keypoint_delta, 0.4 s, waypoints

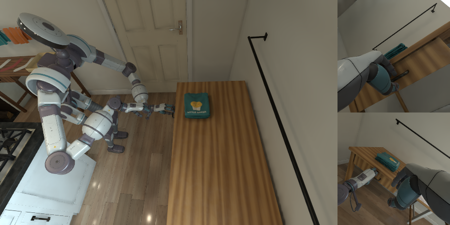R -305 990 717, 24 97 3, 97 -24 8, 41, tips 21 27 153, 30 88 155, 6 89 155. L -105 1179 855, 81 58 -6, -58 81 4, 27, tips 21 -36 153, 30 -80 154, 5 -87 156. Base. Camera 1886, -10 81 58, 99 12 0

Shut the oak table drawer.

R500500500495501500504499500t500499500i500501500m500501500 L473478503495506501502500500t500503500i500497500m500502499 B500500500
